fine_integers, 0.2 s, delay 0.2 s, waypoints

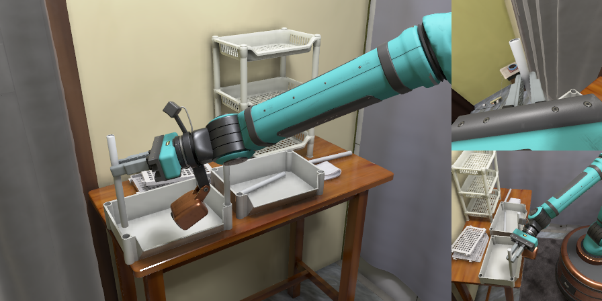R 526 531 228, 35 91 -22, 93 -36 0, 13. Camera -232 623 598, 84 -35 -42, -40 -92 -3
52635,53084,22780,-16673,-11436,-13294,1311

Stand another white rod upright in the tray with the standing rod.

52587,52966,22199,-16616,-11397,-13343,13
